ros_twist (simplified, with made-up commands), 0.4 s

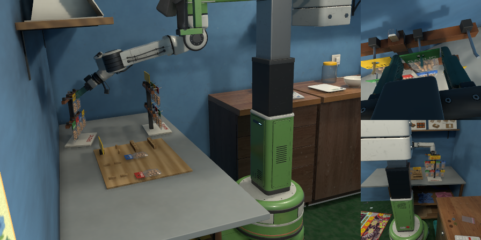R 854 -435 1064, 79 -22 -57, -26 -96 0, 64. Base. Camera 899 1550 1459, -29 -91 -29, -95 31 -6

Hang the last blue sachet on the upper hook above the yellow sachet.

twist: {linear: {x: -0.058, y: 0.022, z: 0.040}, angular: {x: 0.01, y: 0.03, z: 0.00}}
gripper: {position: 0.064}
cmd_vel: {linear: {x: 0.000, y: 0.000}, angular: {z: 0.000}}
